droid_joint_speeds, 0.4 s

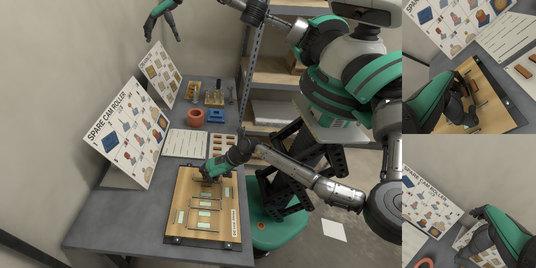R joints 106 24 -77 55 -107 82 -150, 655 -159 433, -3 1 -100, 100 0 -3, 96, tips 15 -12 123, 21 106 124, 4 106 125, -13 107 122, -28 104 102. L joints 52 64 -77 117 36 -59 60, 435 213 50, -9 2 -100, -99 8 9, 31, tips 16 -16 107, 16 -79 108, 6 -43 74, -10 -41 66, -21 -39 60. Torso joints 364. Base. Camera 506 624 657, -1 -73 -68, -100 -1 3

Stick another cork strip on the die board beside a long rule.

[0.00, 0.00, 0.00, 0.00, 0.00, 0.00, 0.00, 0.00, 0.000, 0.000, 0.000, 0.000, 0.000, 0.000, 0.000, 0.000, 0.000, 0.000, 0.000, 0.000, 0.000, 0.000, 0.000, -0.05, -0.44, -0.13, 0.22, -0.45, -0.47, 0.48, 0.68, 0.000, 0.000, 0.000, 0.000, 0.000, 0.000, 0.000, 0.000, 0.000, 0.000, 0.000, 0.000, 0.000, 0.000, 0.000, 0.000, 0.000, 0.000, 0.000]
